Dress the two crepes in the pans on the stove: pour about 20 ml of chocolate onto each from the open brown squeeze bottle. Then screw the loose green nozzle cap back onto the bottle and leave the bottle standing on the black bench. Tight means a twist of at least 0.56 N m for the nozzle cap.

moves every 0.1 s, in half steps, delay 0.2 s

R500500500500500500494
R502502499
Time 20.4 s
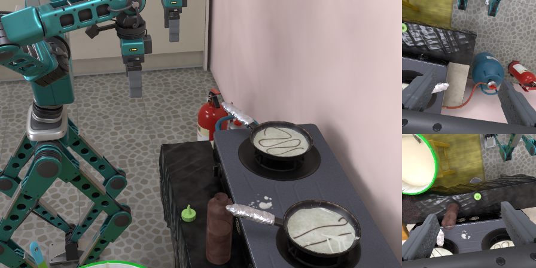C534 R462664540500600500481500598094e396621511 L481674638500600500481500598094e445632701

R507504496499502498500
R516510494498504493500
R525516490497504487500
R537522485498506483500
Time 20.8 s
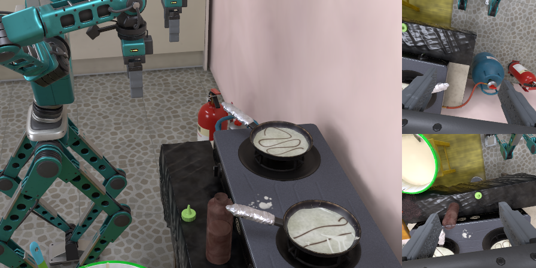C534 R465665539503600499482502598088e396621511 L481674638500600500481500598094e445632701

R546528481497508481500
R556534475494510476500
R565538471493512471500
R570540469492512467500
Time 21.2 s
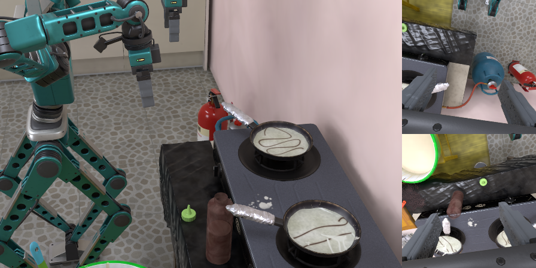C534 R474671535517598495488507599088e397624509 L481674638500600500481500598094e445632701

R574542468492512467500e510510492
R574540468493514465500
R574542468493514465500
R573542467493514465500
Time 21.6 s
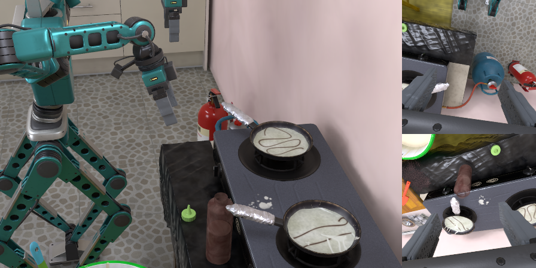C534 R492681527542590486502514599088e400626507 L481674638500600500481500598094e445632701

R573542467492514467500
R568542470492514467500
R561546472493514465500
R547552477493514465500
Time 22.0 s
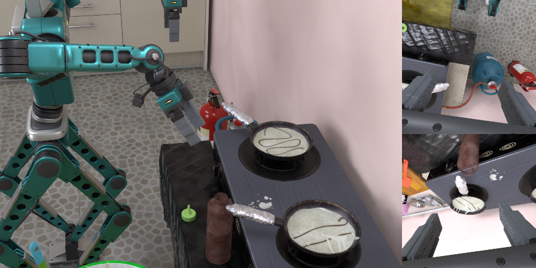C534 R506689521559578477515517597088e407630505 L481674638500600500481500598094e445632701

R535558484493514465500
R521564491493514465500
R509568498492514467500
R497572503492514467500
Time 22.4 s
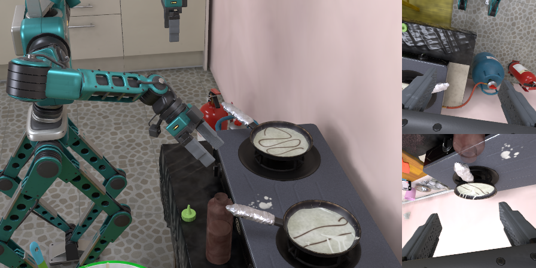C534 R514704517575557465531516594088e414643500 L481674638500600500481500598094e445632701

R485578509493512465500
R478582513493512465500
R476582514493514465500
R476580514492514467500
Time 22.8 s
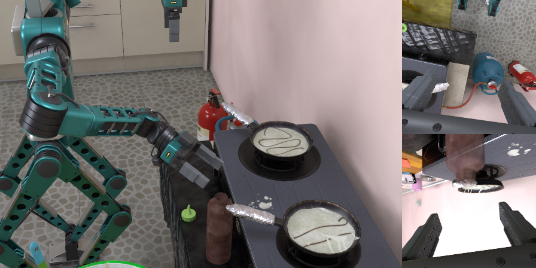C534 R511719519582538456542512590088e420664497 L481674638500600500481500598094e445632701

R474580514492512467500
R476574512492512469500
R479564511492510473500
R481552510495508480500
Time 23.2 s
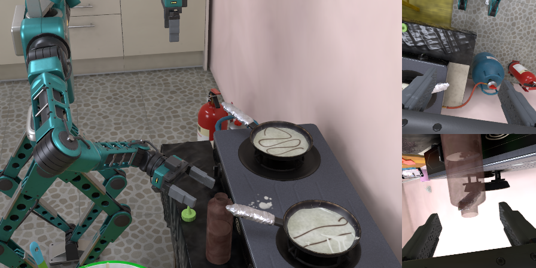C534 R505737522583514447553505584088e422690501 L481674638500600500481500598094e445632701

R485542509496506484500
R490530506497504487500
R493520504498504491500
R495510503
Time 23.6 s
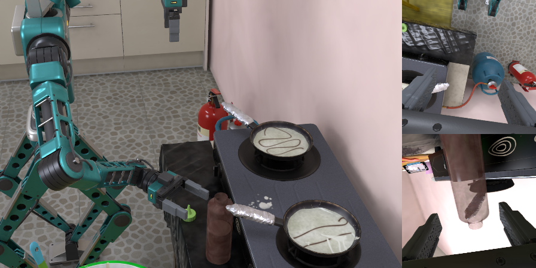C534 R502746524582501442558500582088e421704507 L481674638500600500481500598094e445632701

hold
hold
R508504494500498500500
R520508487500496500500
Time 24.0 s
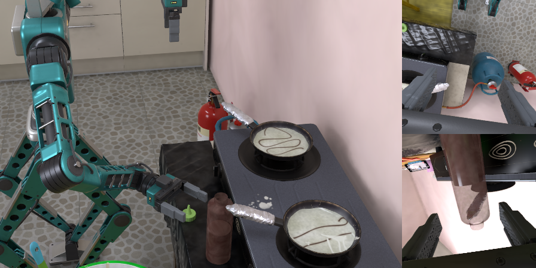C534 R501748524581500441559500581088e421706508 L481674638500600500481500598094e445632701

R535514478500492500500
R545518470500490500500
R552520468500488500500
R554520468500488500500
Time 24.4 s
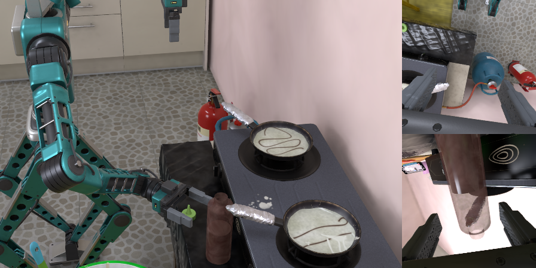C534 R508751520584500446554500584088e422705508 L481674638500600500481500598094e445632701

R551516470500492500500
R546510473502494501500
R534504482
R519502489
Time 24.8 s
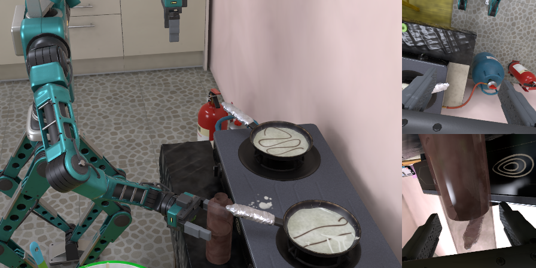C534 R520754512588500452548499588088e424706509 L481674638500600500481500598094e445632701

R510500494499500502500
hold
R500500500
hold
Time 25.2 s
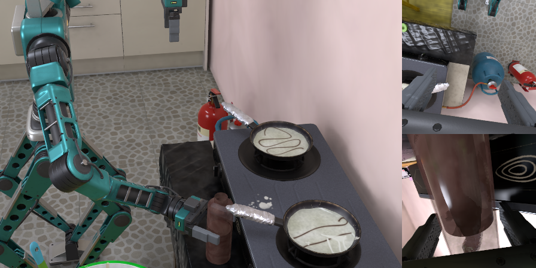C534 R522754511588500452548500588088e425706510 L481674638500600500481500598094e445632701

R500500500500500500460
R500500500500500500460 L501504498499502498500
R500500500500500500460 L501510496497504495500
R500500500500500500460 L504516493496506493500
R498500499500500500460 L505524489495508488500
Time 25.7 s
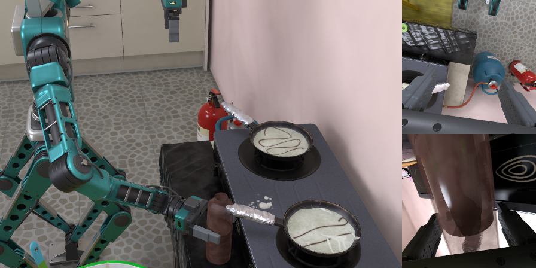C534 R522754511588500452548500588074e425706510 L481675638502600499482501598094e445632702

R498502499500500500490 L506534485492512483500
R498502499500500500490 L507542481489516481500
R500502500500500500490 L508548477488518476500
R500502500500500500490 L510550478486518474500
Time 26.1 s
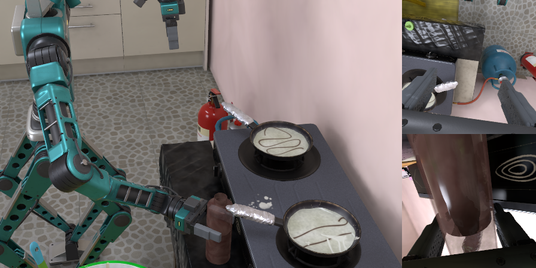C534 R522754511588500452548500588069e425706510 L482682635513599492492509599094e446636706

L508552475486520474500
L508552475486520474500e502530525
L509552473486520474500e500526523
L508552475484520473500
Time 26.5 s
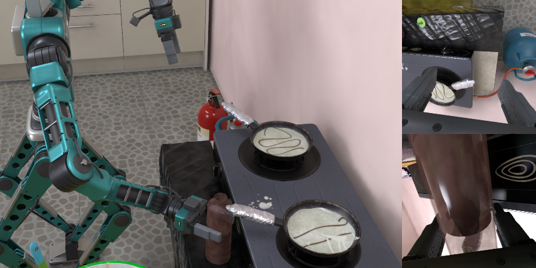C534 R522754512588500452548500588069e425706510 L484693629531593479509519598094e446642711

L507552475486520474500
L507550475486520474500
R497498503 L507550473486522474500
R493492511 L508550475486520474500
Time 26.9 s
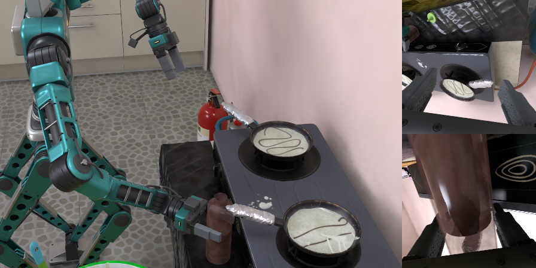C534 R522754512588500452548500588069e425706510 L486706623545581462531526591094e447650715

R486482521 L507548475484520473500
R482468530 L505548474484520473500
R478450536498500499500 L504548476486520474500
R476438537498502499500e500470484 L504548476486520474500
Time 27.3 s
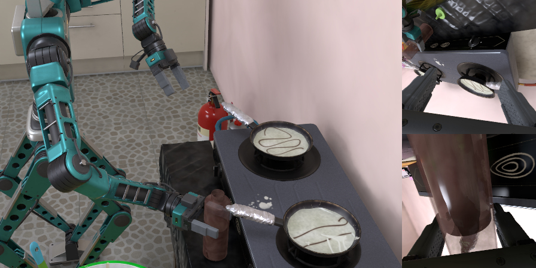C534 R519750517588501452548500588069e424705509 L487717617553566446550528582094e447664718

R481424534496502499500e503460480 L504548476485520471500
R485412527494502500500 L504548476485520471500
R489400518493504502500 L502546476486520474500
R493392513493506502500 L502546476486520474500
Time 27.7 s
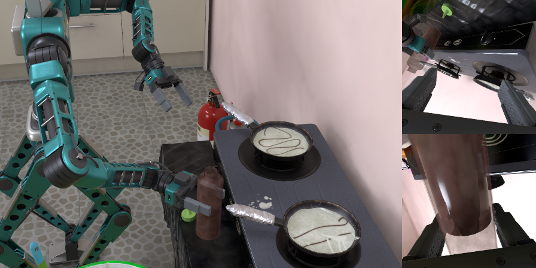C534 R514736523587501451549503587069e424697504 L488726612555550433565525572094e444683720

R498390508491506502500 L502548476485520471500
R503396505489504503500 L502546476485520471500
R513408499486504507500 L502546478486520474500
R523422491481506510500 L500546477486520474500
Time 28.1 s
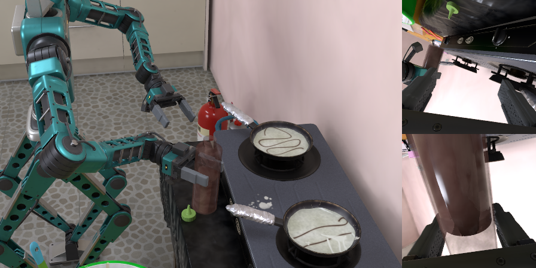C534 R514712525585501447553512584069e424686501 L489738606551529419581515556094e436704718

R537436485476508512500 L499544479486518474500
R547448479475508516500 L499540481487516478500
R554458475472506520500 L498534485490512483500
R555462471470506521500 L497526489493510486500
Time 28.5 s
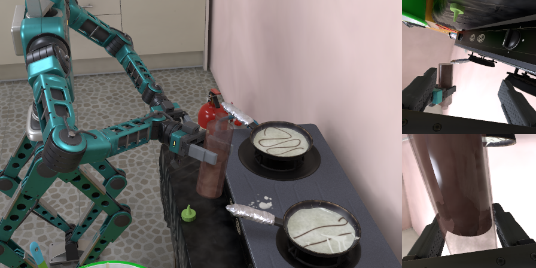C534 R523699521581501442555532577069e427684501 L489748602543513411590505544094e424722710

R557468469470508521500 L498516491494508490500
R558474466472508522500 L499510496497504495500
R559488457471506524500 L501504498
R559502449471506524500
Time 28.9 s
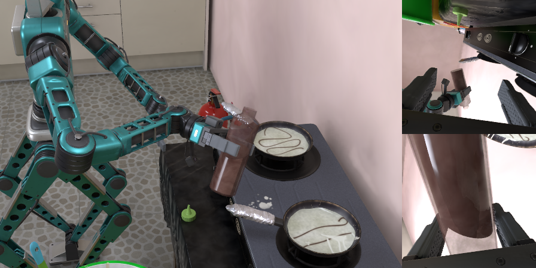C534 R536693514578501437552556565069e433688504 L488751600539507408592500540094e420728705

R561518439471508525500e534512521
R565528434473508526500e535512524
R564534430473506526500e538516528
R562538427473506526500e543516534
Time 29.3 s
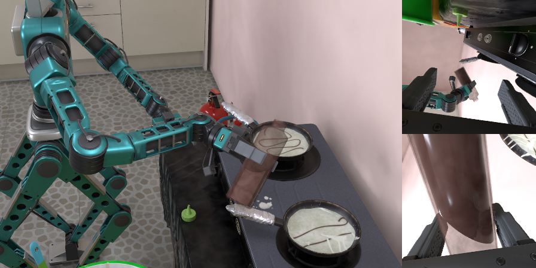C534 R550698500574501433543577548069e440691509 L488751600540508408592500540094e420728705

R562538427473508526500
R559536431473508526500
R550532443478506521500
R539524454483504518500
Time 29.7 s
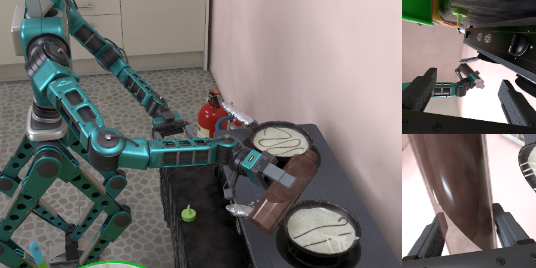C534 R562705486571500429531590532069e450694518 L488751600540508409592500540094e420728705

R526516470486504513500
R517510482492502508500
R508504494
R501500498498500501500
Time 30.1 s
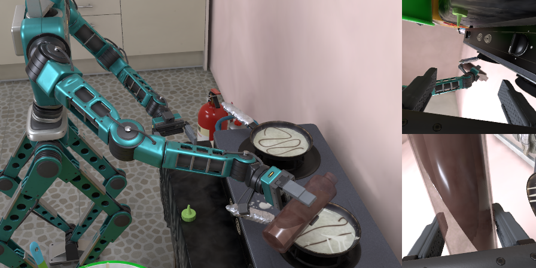C534 R569709478569500427523595522069e459694528 L488751600540508408592500540094e420728705

hold
R500498500498500501500
hold
R499496502498500501500
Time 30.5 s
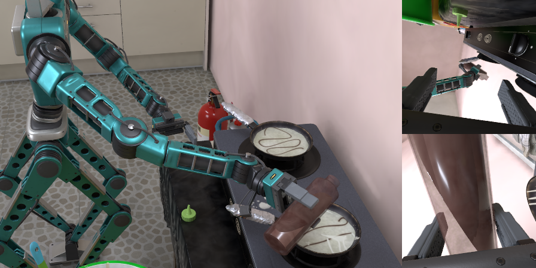C534 R569710478569500427523595522069e460694528 L488751600540508408592500540094e420728705

R499498502497500503500
R500498500495500505500
R500496500492500508500
R499496502489500512500
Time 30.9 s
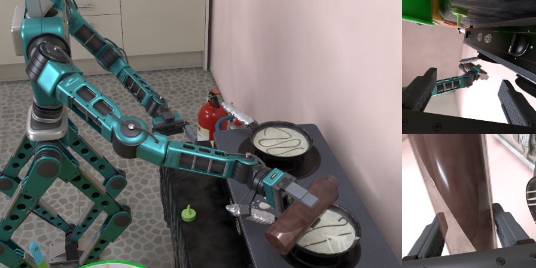C534 R569710478569500427520596519069e460694528 L488751600540508408592500540094e420728705

R498496499486500515500
R498498499483500516500
R500498500486500515500
R500496500488500513500
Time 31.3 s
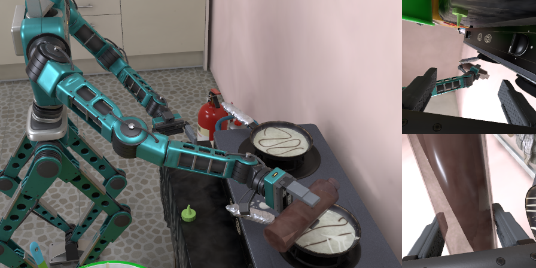C534 R569710478569500427511599511069e460693528 L488751600540508408592500540094e420728705

R499496502491500510500
R498496499492500506500
hold
R500498500
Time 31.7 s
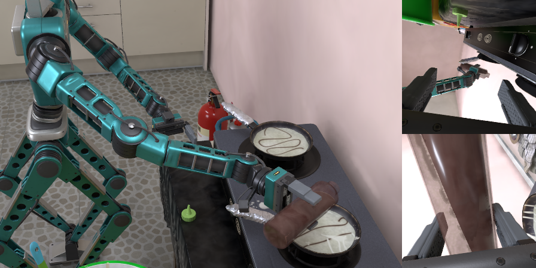C534 R569709478569500427504600504069e460693528 L488751600540508408592500540094e420728705

hold
hold
hold
hold
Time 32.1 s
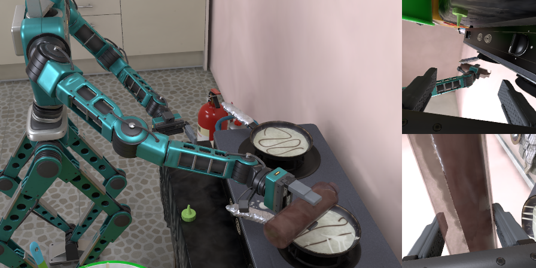C534 R569710478569500427504600503069e460693528 L488751600540508408592500540094e420728705

hold
R498494501
hold
hold
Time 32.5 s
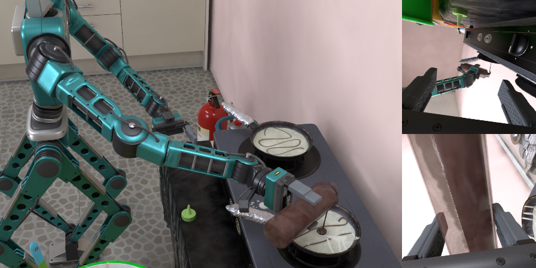C534 R569709478569500427504600504069e460693528 L488751600540508408592500540094e420728705

hold
hold
hold
hold
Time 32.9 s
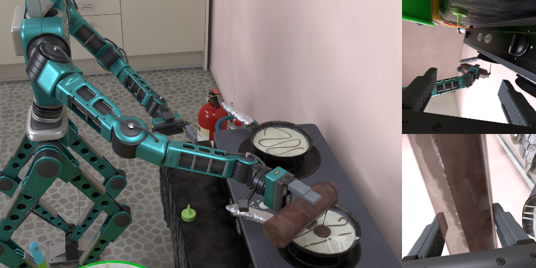C534 R569709478569500427504600504069e459693528 L488751600540508408592500540094e420728705

hold
hold
hold
hold
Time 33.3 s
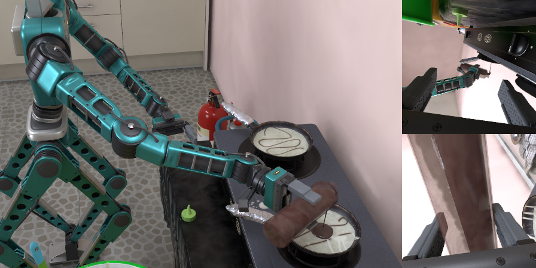C534 R569709478569500427504600504069e459693528 L488751600540508408592500540094e420728705

hold
hold
hold
hold
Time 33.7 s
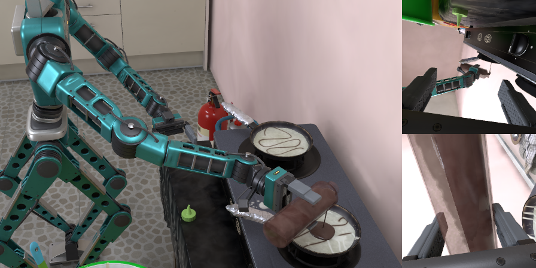C534 R569709478569500427504600504069e459693528 L488751600540508408592500540094e420728705

R500496500500500500500
R500496500503500497500
R500498500506500493500
R500498500509500490500
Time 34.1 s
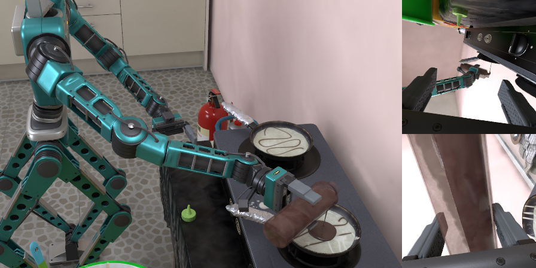C534 R569709478569500427506600506069e459693528 L488751600540508408592500540094e420728705

R499498502512500485500
R500496508514498485500
R501494519511496488500
R501490537508492492500
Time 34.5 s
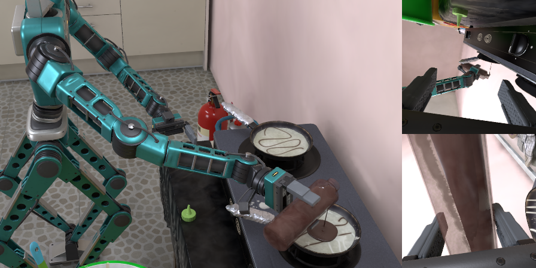C534 R569709479569500428515598514069e459694528 L488751600540508408592500540094e420728705

R503488561506484493500
R505484584503478497500
R506482599502476499500e479496476
R505482607501474498500e484494481
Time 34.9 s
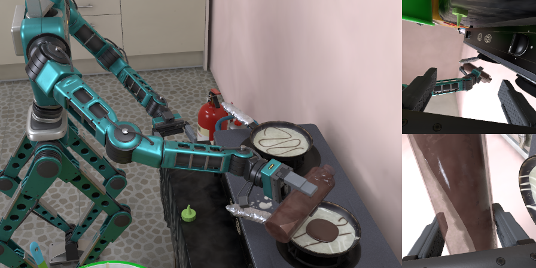C534 R570707494578501437517596522069e455695523 L488751600540508408592500540094e420728705

R505484609501472498500e489498487
R505488609501472498500e493502494
R504492611501474498500e499506502
R501498610500476500500e502508507
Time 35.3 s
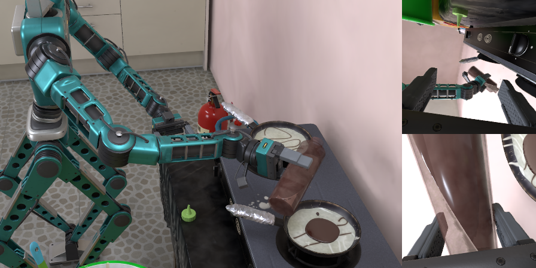C534 R570704518589500454514595527069e452695520 L488751600540507408592500540094e420728704

R499504609498478499500e505512512
R497508609498478499500e508514517
R497510609498480499500e511514521
R497508609500480500500e512514524
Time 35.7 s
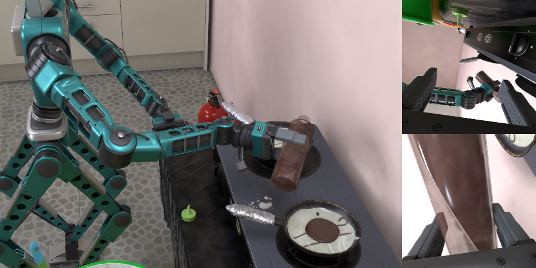C534 R570706539595500468510595529069e453697523 L488751600540508408592500540094e420728705

R497506607500480500500e514514524
R498508597498480501500e514512524
R497506582498484499500e510510523
R498502557498488499500
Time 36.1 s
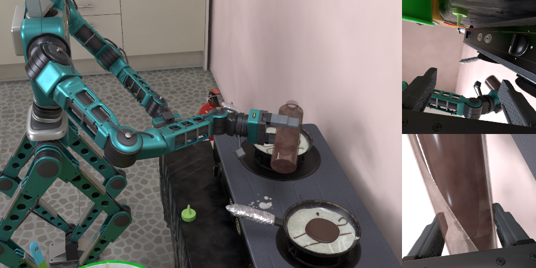C534 R569708564599500484505595531069e456701528 L488751600540508408592500540094e420728705

R497502534498492499500
R498500514
hold
R500496500
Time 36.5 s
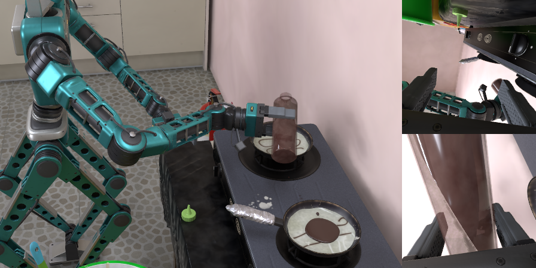C534 R569709571599500489503595531069e457702531 L488751600540508408592500540094e420728704

hold
hold
R500498500
hold
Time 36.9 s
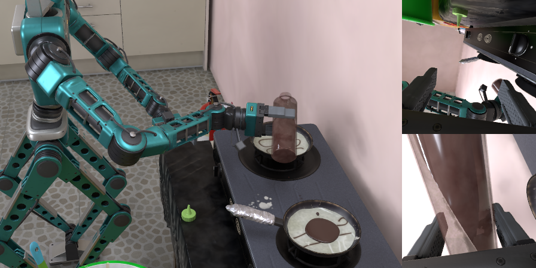C534 R569709571599500488503595531069e457702531 L488751600540508408592500540094e420728704

hold
hold
R500498500496500501500
R500498500492500500500
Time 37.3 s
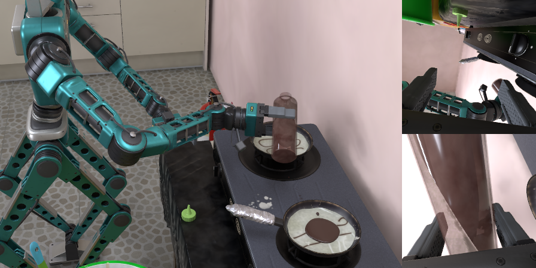C534 R569709571599500488504595531069e457702531 L488751600540508408592500540094e420728704

R498496499487500501500
R498496499483500502500
R500496500479500503500
R500498500477500502500
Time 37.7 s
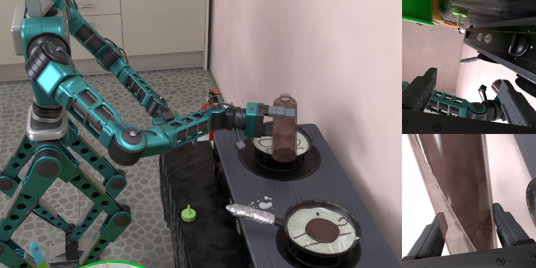C534 R569709571599500489503597523069e457701531 L488751600540508408592500540094e420728704

R500498500479500503500
R500498500481500501500
R500496500485500500500
R498498499491500502500
